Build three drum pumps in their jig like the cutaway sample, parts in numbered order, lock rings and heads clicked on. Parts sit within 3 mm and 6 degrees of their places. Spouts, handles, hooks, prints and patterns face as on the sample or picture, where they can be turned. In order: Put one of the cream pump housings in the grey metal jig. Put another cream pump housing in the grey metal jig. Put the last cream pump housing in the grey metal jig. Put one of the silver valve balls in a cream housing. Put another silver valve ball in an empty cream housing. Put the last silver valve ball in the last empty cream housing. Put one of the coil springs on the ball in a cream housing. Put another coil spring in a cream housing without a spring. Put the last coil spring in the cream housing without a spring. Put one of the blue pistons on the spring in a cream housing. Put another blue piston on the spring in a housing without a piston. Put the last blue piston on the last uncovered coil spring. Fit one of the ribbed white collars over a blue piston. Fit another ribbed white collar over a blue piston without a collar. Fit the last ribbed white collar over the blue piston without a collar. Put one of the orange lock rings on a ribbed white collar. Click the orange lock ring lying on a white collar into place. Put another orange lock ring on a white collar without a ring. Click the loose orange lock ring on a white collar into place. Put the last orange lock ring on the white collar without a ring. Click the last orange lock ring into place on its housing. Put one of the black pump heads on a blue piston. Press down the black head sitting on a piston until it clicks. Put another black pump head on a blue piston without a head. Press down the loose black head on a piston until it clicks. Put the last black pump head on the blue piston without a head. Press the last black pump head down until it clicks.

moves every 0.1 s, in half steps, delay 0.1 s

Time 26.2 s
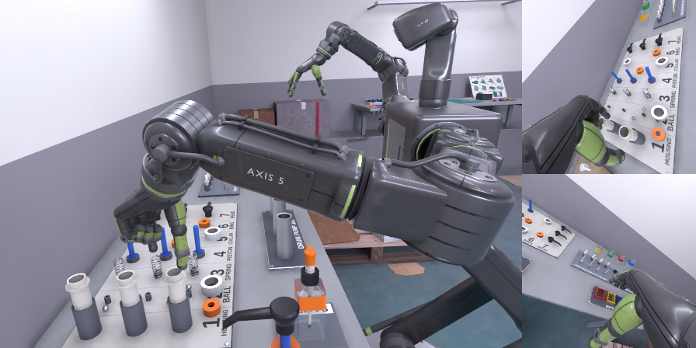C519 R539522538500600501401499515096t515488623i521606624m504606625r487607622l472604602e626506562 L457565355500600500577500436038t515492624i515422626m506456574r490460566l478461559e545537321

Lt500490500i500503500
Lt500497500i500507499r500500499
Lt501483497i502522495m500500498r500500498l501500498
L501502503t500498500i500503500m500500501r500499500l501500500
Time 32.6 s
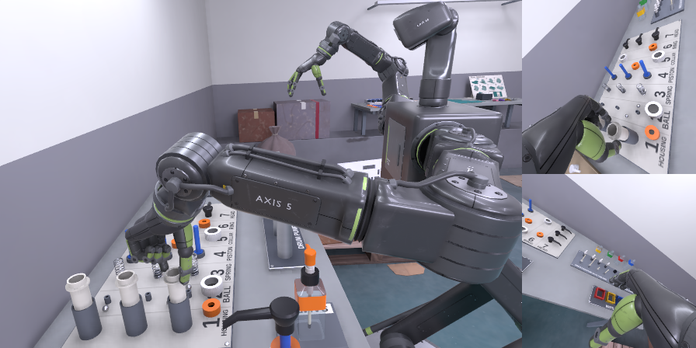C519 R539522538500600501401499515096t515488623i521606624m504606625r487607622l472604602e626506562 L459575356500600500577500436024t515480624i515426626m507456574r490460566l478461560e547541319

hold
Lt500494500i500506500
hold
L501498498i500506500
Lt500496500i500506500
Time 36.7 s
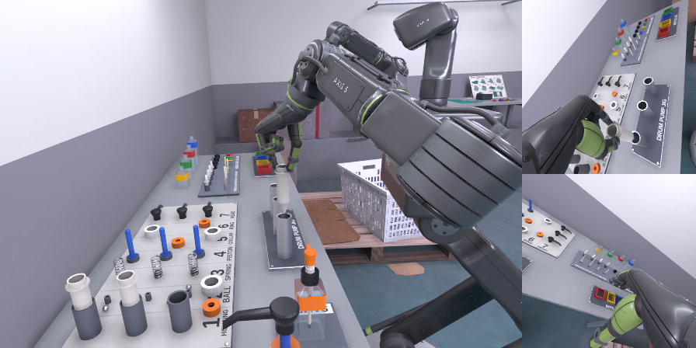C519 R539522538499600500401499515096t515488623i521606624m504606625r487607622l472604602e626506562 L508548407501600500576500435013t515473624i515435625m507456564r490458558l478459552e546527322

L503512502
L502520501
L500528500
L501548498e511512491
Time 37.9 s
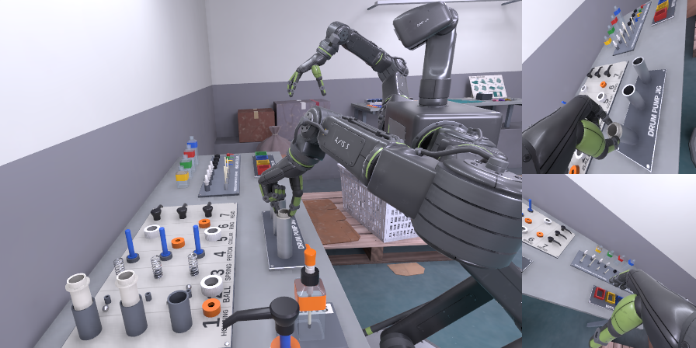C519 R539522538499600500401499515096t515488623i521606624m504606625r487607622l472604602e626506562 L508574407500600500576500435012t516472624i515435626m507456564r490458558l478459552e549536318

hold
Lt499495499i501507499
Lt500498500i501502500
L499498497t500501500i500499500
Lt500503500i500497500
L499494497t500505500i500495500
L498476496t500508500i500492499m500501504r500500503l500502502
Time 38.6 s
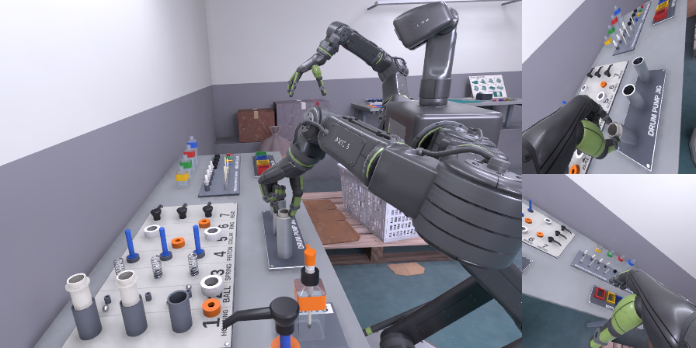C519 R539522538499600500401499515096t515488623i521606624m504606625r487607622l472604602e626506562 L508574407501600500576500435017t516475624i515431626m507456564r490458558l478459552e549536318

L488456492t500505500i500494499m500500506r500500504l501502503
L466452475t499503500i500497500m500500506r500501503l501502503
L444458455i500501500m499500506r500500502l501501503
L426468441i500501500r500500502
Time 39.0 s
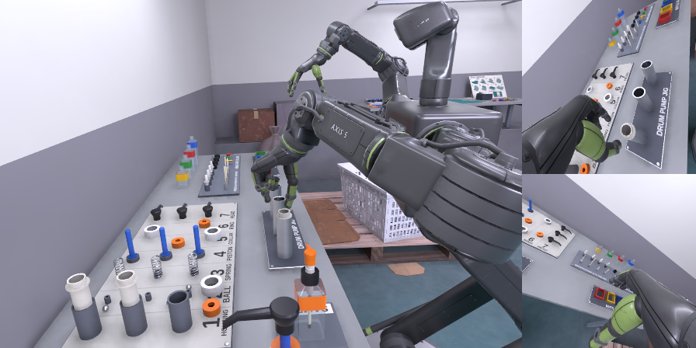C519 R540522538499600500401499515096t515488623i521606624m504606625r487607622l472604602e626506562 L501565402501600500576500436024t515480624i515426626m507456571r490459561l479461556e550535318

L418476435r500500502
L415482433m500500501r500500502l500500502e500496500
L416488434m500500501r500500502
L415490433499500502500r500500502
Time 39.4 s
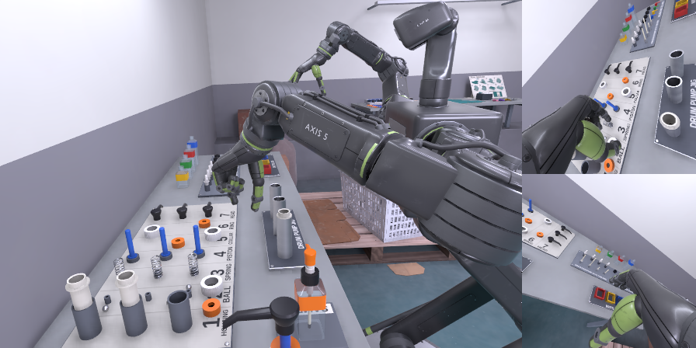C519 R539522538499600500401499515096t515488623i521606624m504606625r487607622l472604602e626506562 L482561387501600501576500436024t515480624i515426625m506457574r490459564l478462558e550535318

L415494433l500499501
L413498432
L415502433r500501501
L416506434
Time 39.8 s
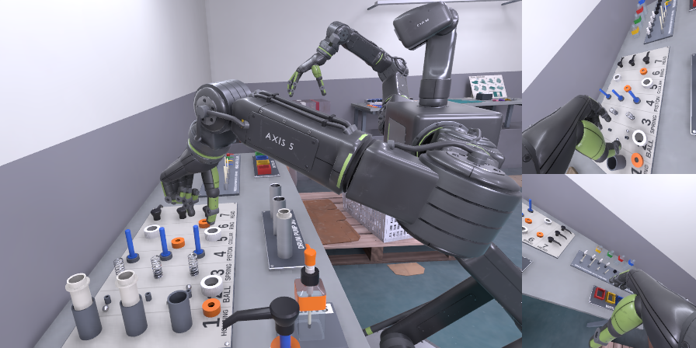C519 R539522538499600500401499515096t515488623i521606624m504606625r487607622l472604602e626506562 L463560373501600501576500435024t515480624i515426625m506457574r490459565l478461559e543535322

L416510434
L418518435
L421528438e451498544
L440542453
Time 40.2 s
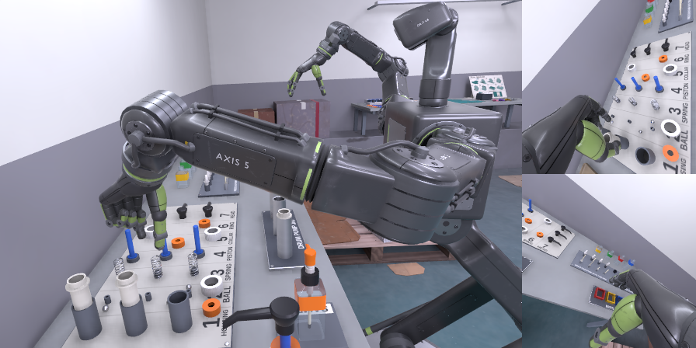C519 R539522538500600501401499515096t515488623i521606624m504606625r487607622l472604602e626506562 L445565359501600501576500435024t515480624i515426625m506457574r490460566l478461559e533535331

L461552469
L482546483
L494530494499500502500
L503514499
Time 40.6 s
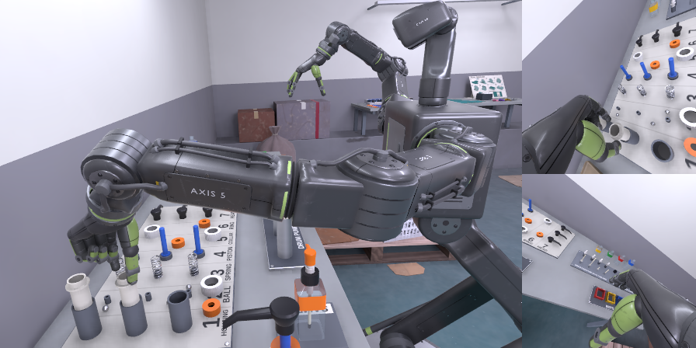C519 R539522538500600500401500515096t515488623i521606624m504606625r487607622l472604602e626506562 L439575355500600500576500435024t515480624i515426625m506457574r490460566l478461559e529538334

hold
hold
hold
hold
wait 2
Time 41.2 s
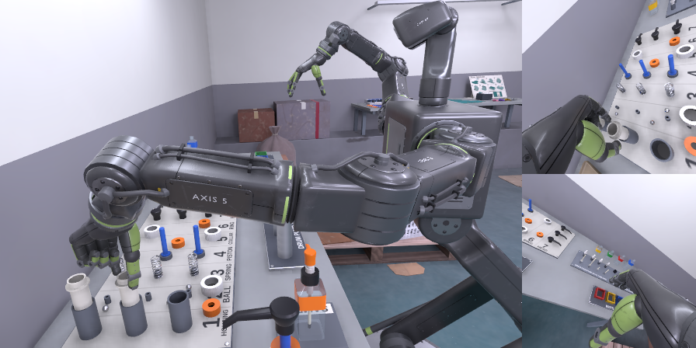C519 R539522538500600500401500515096t515488623i521606624m504606625r487607622l472604602e626506562 L439575355500600500576500435024t515480624i515426625m506457574r490460566l478461559e530538334

L504496501
hold
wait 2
L499500502t500495500i500505500
L498500503
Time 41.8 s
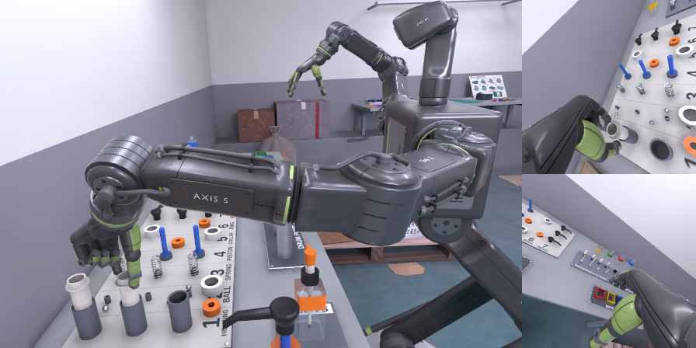C519 R539522538500600500401500515096t515488623i521606624m504606625r487607622l472604602e626506562 L440575355500600500576500436024t515480624i515426625m506457574r490460566l478461559e530538334

Lt500495500
Lt500496500i500505500
Lt500496500i500505500
Lt500496500i500505500
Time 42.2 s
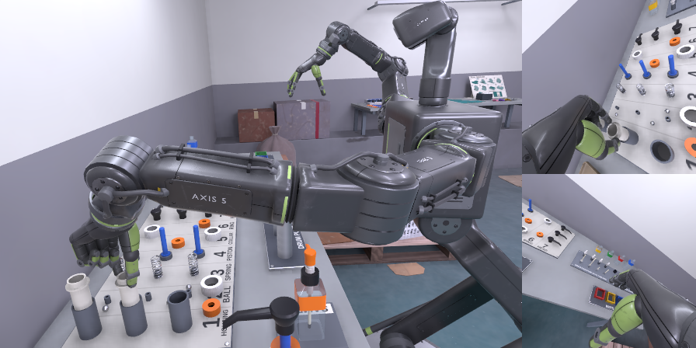C519 R539522538500600500401500515096t515488623i521606624m504606625r487607622l472604602e626506562 L439575355500600500576500435015t515474624i515432625m506457574r490460566l478461559e530538334

Lt500498500i500505500
Li500503499
Lt501494498i501507498m500500498r500500498l501500499
Lt501492498i501507498m500500497r500500497l501500497
Lt501491498i501507498
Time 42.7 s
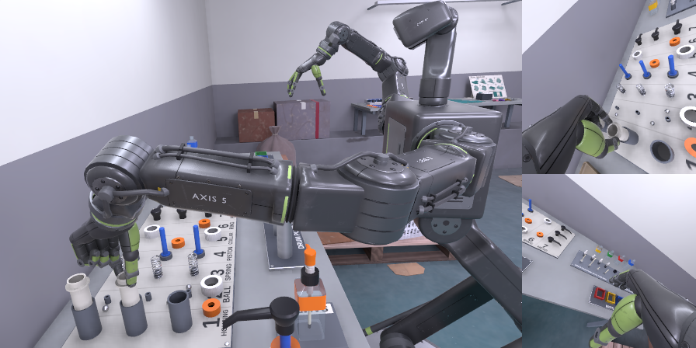C519 R539522538500600500401500515096t515488623i521606624m504606625r487607622l472604602e626506562 L439575355500600500576500435012t515473624i515435625m506457573r490460565l479461559e530538334

L503494499t500492498m500500497r500500497
L503478499m500500497r500500497l501500498
L502456501m500500497l501499498
L502428501m500500497r500500497l500499498
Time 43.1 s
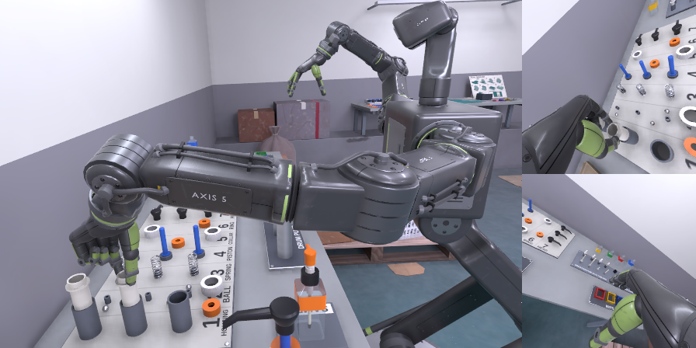C519 R539522538500600501401500515096t515488623i521606624m504606625r487607622l472604602e626506562 L439572355500600500576500436012t515472624i515435625m506456569r490460561l479461556e529537335

L503408502
L513406513m500500497r500499498l500499498e497454515
L524416528e508460503
L543432548e525474481
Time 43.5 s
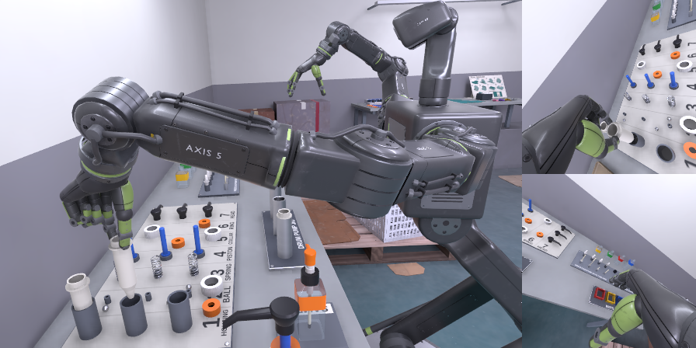C519 R539522538500600501401500515096t515488623i521606624m504606625r487607622l472604602e626506562 L441554357500600500576500435012t515472624i515434625m506456566r490459559l479459553e529528337

L557448565m500499499r500499499
L568462575
L570472578
L569480580
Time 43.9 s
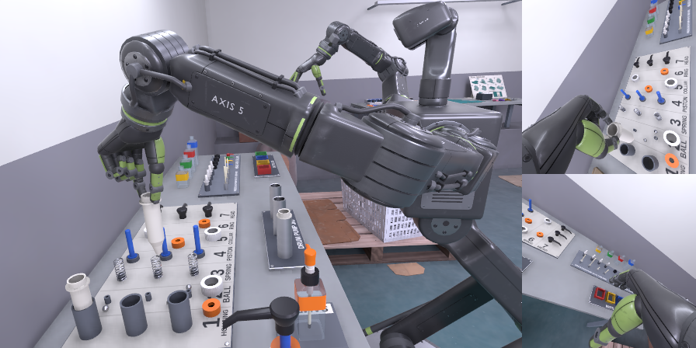C519 R539522538500600501401500515096t515488623i521606624m504606625r487607622l472604602e626506562 L454544371500600499576500435012t515472624i515434625m506456565r490458558l479459553e536526331

L571486581
L572490582e517490490
L571492581e514486493
L571496581
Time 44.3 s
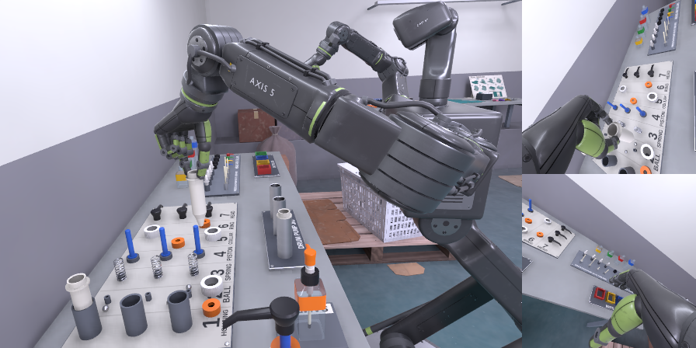C519 R539522538500600500401500515096t515488623i521606624m504606625r487607622l472604602e626506562 L469542389500600500576500435012t515472624i515434625m506456565r490458558l479459553e539524328

L570498583
L570502583
L571504581
L570506578e489476519
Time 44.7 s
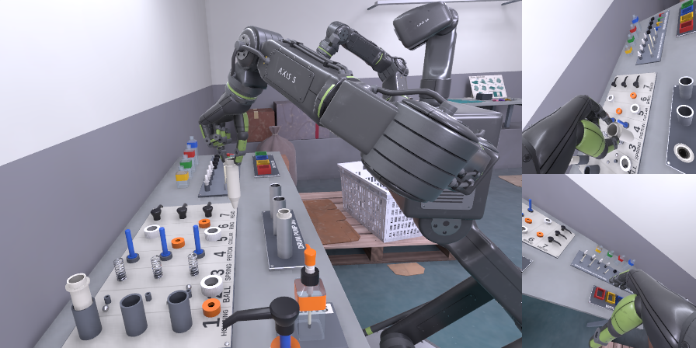C519 R539522538500600500401500515096t515488623i521606624m504606625r487607622l472604602e626506562 L485542407500600500576500435012t515472624i515434625m506456565r490458558l479459553e538522330

L571508581
L569512580
L565514575
L552518559500500500500
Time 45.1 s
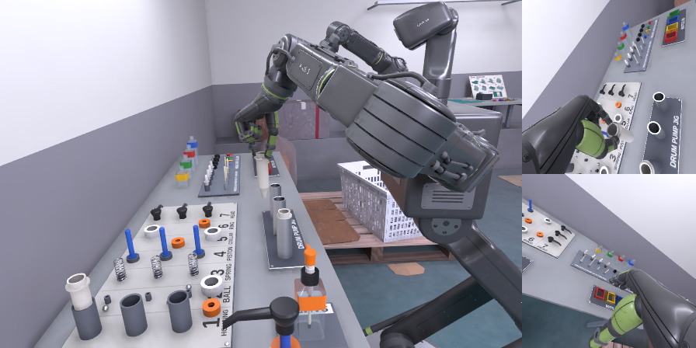C519 R539522538500600500401499515096t515488623i521606624m504606625r487607622l472604602e626506562 L501544425500600500576500435012t515472624i515434625m506456565r490458558l479459553e534516337

L535520541
L518512519
hold
hold
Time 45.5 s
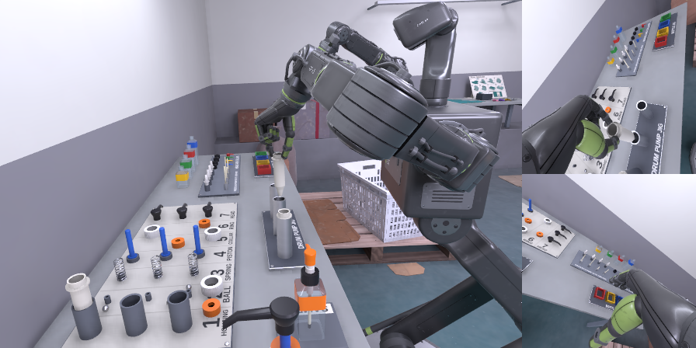C519 R539522538500600500401499515096t515488623i521606624m504606625r487607622l472604602e626506562 L507548432500600499576500435012t515472624i515434625m506456565r490458558l479459553e531514341

hold
hold
L501500498
L499502497502500501500
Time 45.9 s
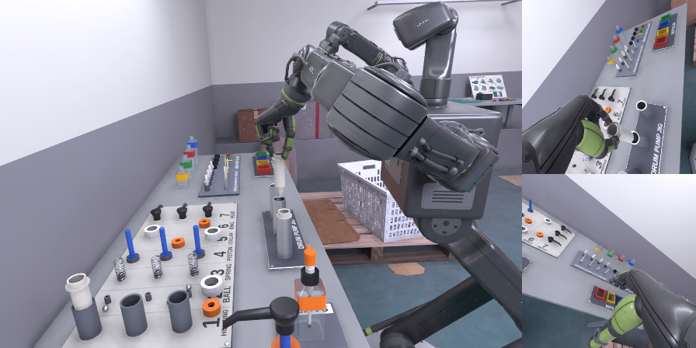C519 R539522538500600500401499515096t515488623i521606624m504606625r487607622l472604602e626506562 L507548432500600500576500435012t515472624i515434625m506456565r490458558l479459553e531515341

L498508499506500502500
L499514497e507504490
L499522497e503506492
L499536497e497516493
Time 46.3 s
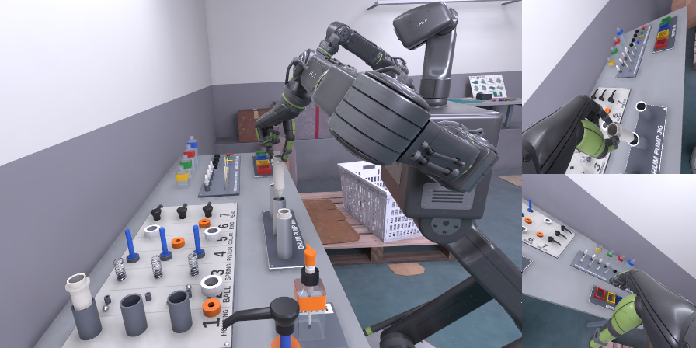C519 R539522538500600500401499515096t515488623i521606624m504606625r487607622l472604602e626506562 L507550432500600502576502435012t515472624i515434625m506456565r490458558l479459553e532516339

L501560498e494526491
L501574498e492530494
L501580498e491534496
L501572498e491532496
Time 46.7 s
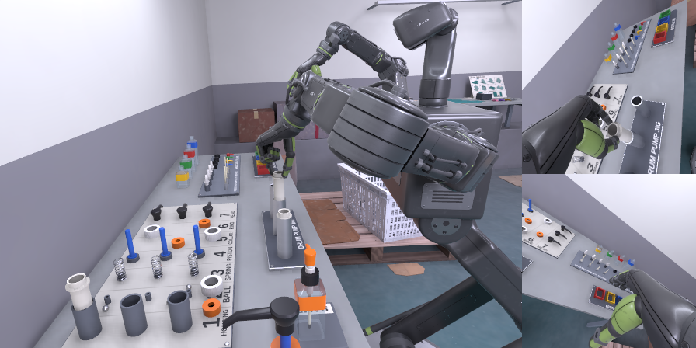C519 R539522538499600500401499515096t515488623i521606624m504606625r487607622l472604602e626506562 L507564432500600502576502435012t515472624i515434625m506456565r490458558l479459553e530522338

L501554498
L501532498
L501512498
hold
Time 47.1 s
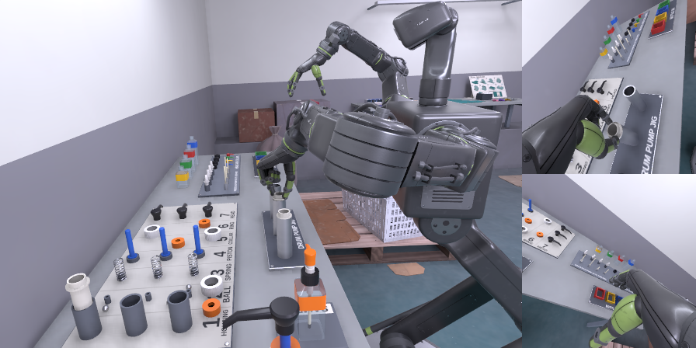C519 R539522538500600500401499515096t515488623i521606624m504606625r487607622l472604602e626506562 L507575432500600502576502435012t515472624i515435625m506455565r490458558l479459553e529526338

L501500498t502493499r500499499
hold
Lt501496499i500504499
L499498497t499500500i500500501r500501500
Lt500502500i500498500
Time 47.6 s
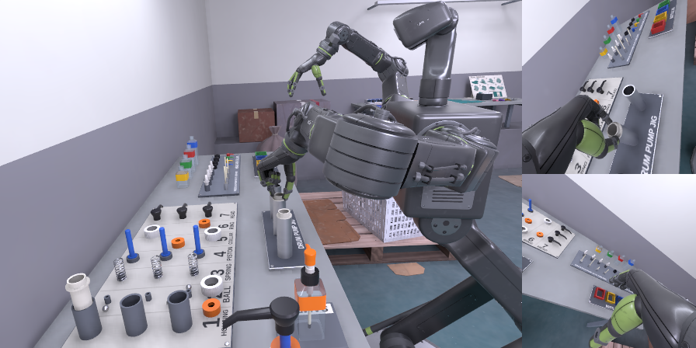C519 R539522538500600500401499515096t515488623i521606624m504606625r487607622l472604602e626506562 L507575432500600502576502435013t515472624i515434625m506455565r490458557l479459552e529526338

Lt499504500i500496500
L498488499t500507500i500494500m500500502r500500502l500500502
L498470496i500494500m500501505r500501504l500500503
L485462483500494500500i500497500m500501507l500501503
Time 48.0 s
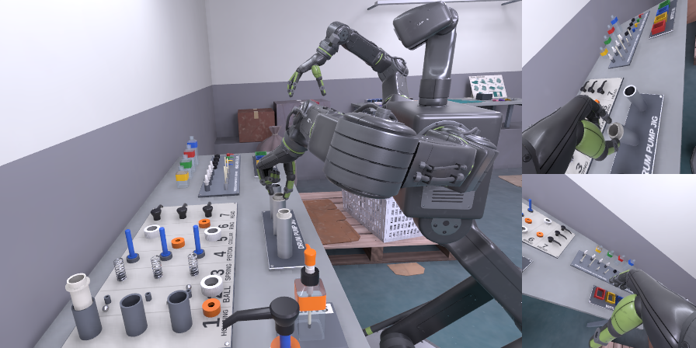C519 R539522538500600500401499515096t515488623i521606624m504606625r487607622l472604602e626506562 L506572432500600502576502435022t515478624i515428626m506456567r490459559l478459554e530525337

L464466464500488500500m500500506l500500503
L442474447500484500500m500500505r500500502l500500502
L431480434500480500500m500500502r500500502l500500502
L425484428500478500500m500500502e525506473
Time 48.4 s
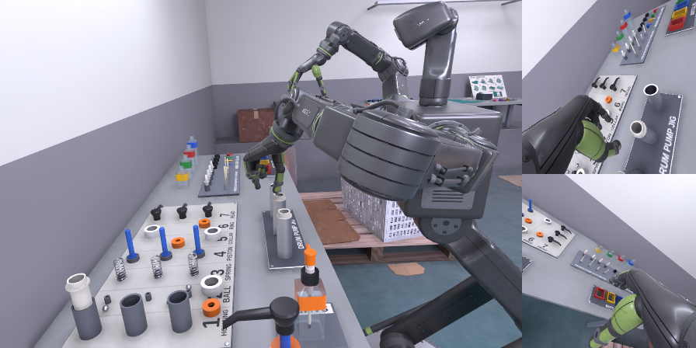C519 R539522538500600500401499515096t515488623i521606624m504606625r487607622l472604602e626506562 L495566422499600502583502445023t515480624i515427626m506457573r490460563l478459557e534526332

L425486428500480500500r500500502e522504478
L425488428499480502500r500500502l500501501e514508486
L425490428497478501500e508506491
L424492427498478499500r500500502l501501502e506502494
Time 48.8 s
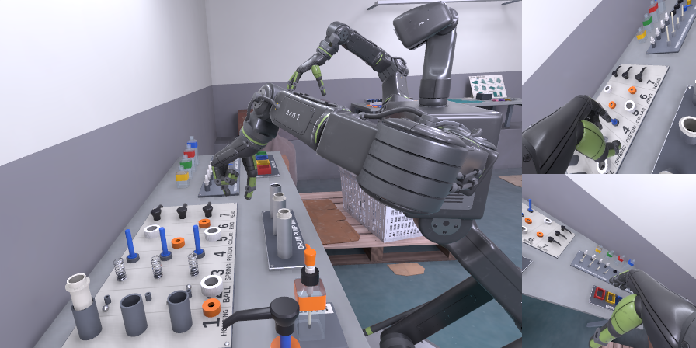C519 R539522538499600500401499515096t515488623i521606624m504606625r487607622l472604602e626506562 L478563406499600502591501459023t515480624i515427626m506456574r490460565l478460558e538527329

L423490429500478500500
L426492431499478502500
L426494431497478501500
L424496430499478502500
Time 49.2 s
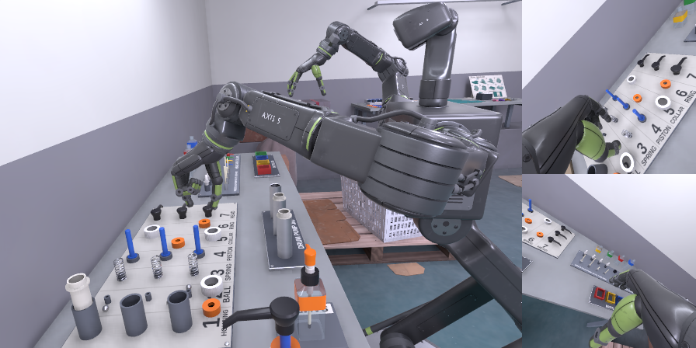C519 R539522538499600500401499515096t515488623i521606624m504606625r487607622l472604602e626506562 L461562391500600501597500474023t515480624i515427626m506456574r491460566l479461560e537528329

L425498428499478502500
L425500428500478500500
L424500430500478500500e476494525
L426504431497480501500
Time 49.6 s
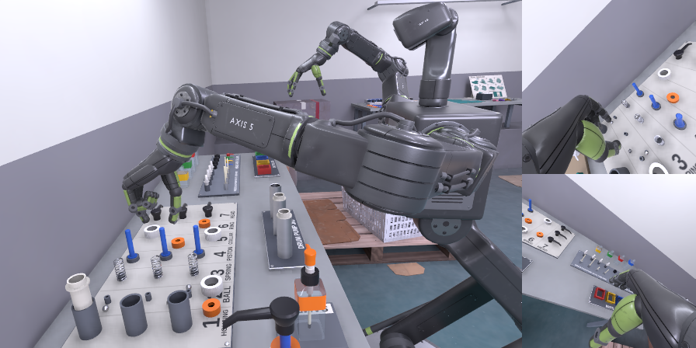C519 R539522538500600501401499515096t515488623i521606624m504606625r487607622l472604602e626506562 L444562375501600501600500491023t515480624i515427626m506456574r491460566l479461560e532528333

L426506431497480501500
L426512431499478502500
L426518431499478502500
L436528440499482502500
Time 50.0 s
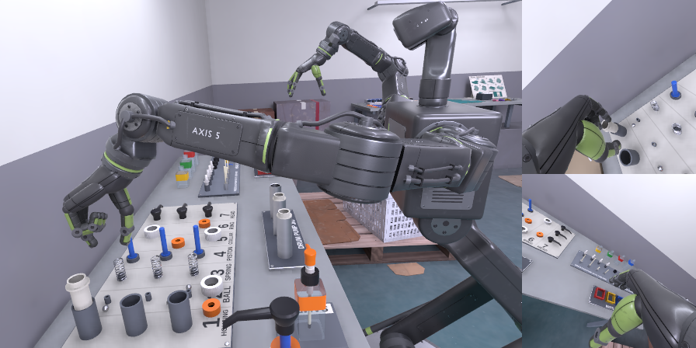C519 R539522538500600500401499515096t515488623i521606624m504606625r487607622l472604602e626506562 L427565360501600501600499507023t515480624i515427626m506456574r491460566l479461560e524529343

L456540461499488502500
L474542478498492503500
L491536492
L499522497
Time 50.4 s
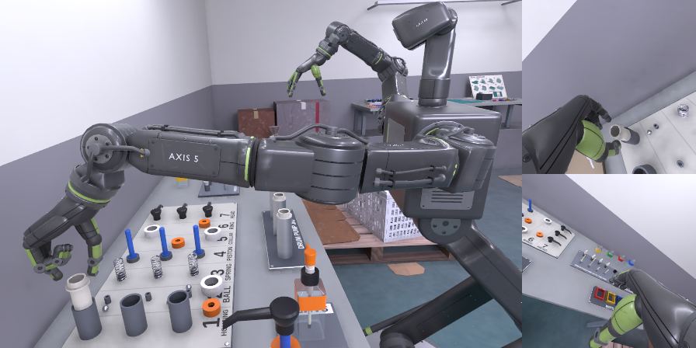C519 R539522538500600500401500515096t515488623i521606624m504606625r487607622l472604602e626506562 L420574354500600500599500513023t515480624i515427626m506456574r491460566l479461560e520534349

hold
hold
hold
L503498502t500495500i500505500
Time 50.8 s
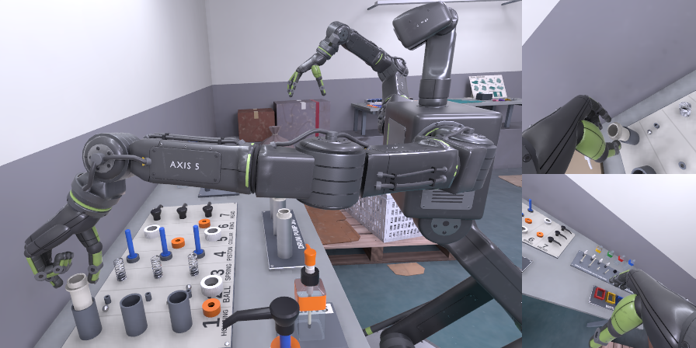C519 R539522538500600500401500515096t515488623i521606624m504606625r487607622l472604602e626506562 L420575354500600500599500513023t515480624i515427626m506456574r491460566l479461560e520534349

L505498503
Lt500495500i500505500
Lt500496500i500506500
Lt500496500i500506500
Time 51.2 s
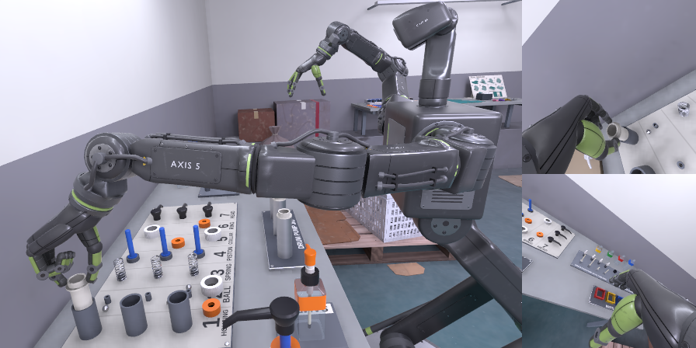C519 R539522538500600500401500515096t515488623i521606624m504606625r487607622l472604602e626506562 L420575354500600500599500513015t515474624i515432626m506456574r491460566l479461560e520534348

Lt500496500i500506500
Lt500498499i500504499
Lt501493498i501507497m500500497r500500497l500500498
hold
Lt501491498i501508498m500500497l500500497
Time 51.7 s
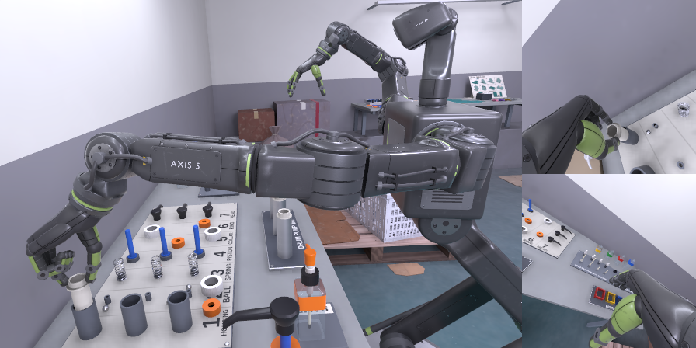C519 R539522538500600500401500515096t515488623i521606624m504606625r487607622l472604602e626506562 L420575354500600500599500513013t515473624i515435625m506456572r491460564l479461558e520534349

Lm500500497r500500497l501500497
L503492499m500500497
L503476499m500500497r499500497l500500498
L502454501m500500497r499500497l500500498
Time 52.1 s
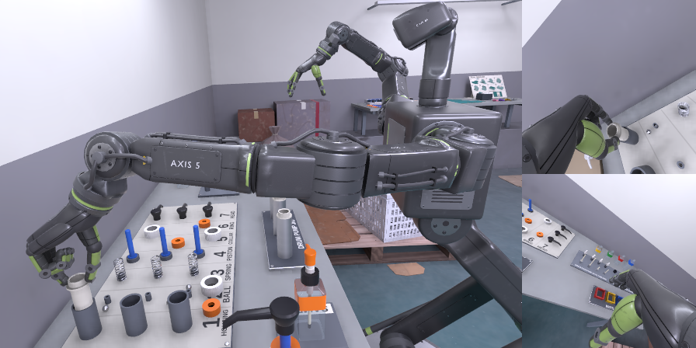C519 R539522538500600501401500515096t515488623i521606624m504606625r487607622l472604602e626506562 L420574354500600500599500513012t515473624i515435625m507456569r491460561l479461555e520534349

L502428501
L503408502m500500497r500499498l500499498
L513410513500502500500e500452522
L524420528500504500500
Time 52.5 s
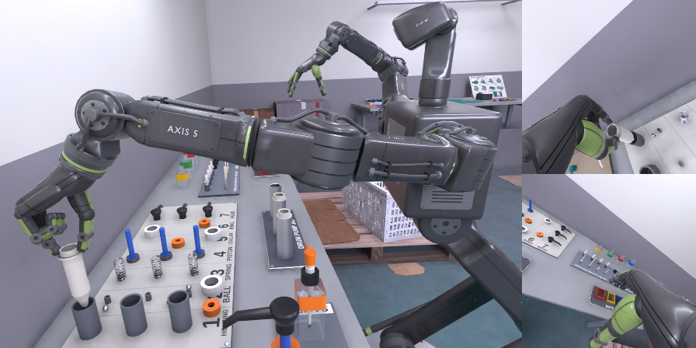C519 R539522538500600500401500515096t515488623i521606624m504606625r487607622l472604602e626506562 L421557356500600500599500513012t515473624i515435625m507456565r490459559l479460553e519526353

L541432547500506500500
L556446564500510500500t500492499m500499499r500499499l500499499
L565458572500512500500
L567466576501512498500
